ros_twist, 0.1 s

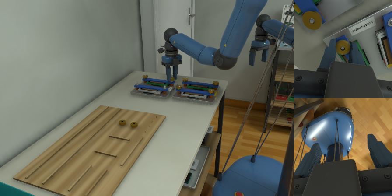R 243 -262 81, 0 0 -100, -26 -97 0, 94. L 507 186 63, 0 0 -100, 32 95 0, 29. Base. Camera -324 1152 567, 66 -61 -44, -70 -71 -6

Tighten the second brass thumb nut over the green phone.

right_twist: {linear: {x: 0.000, y: 0.000, z: 0.000}, angular: {x: 0.00, y: 0.00, z: 0.00}}
right_gripper: {position: 0.094}
left_twist: {linear: {x: 0.000, y: 0.000, z: 0.000}, angular: {x: 0.00, y: 0.00, z: -0.13}}
left_gripper: {position: 0.021}
cmd_vel: {linear: {x: 0.000, y: 0.000}, angular: {z: 0.00}}
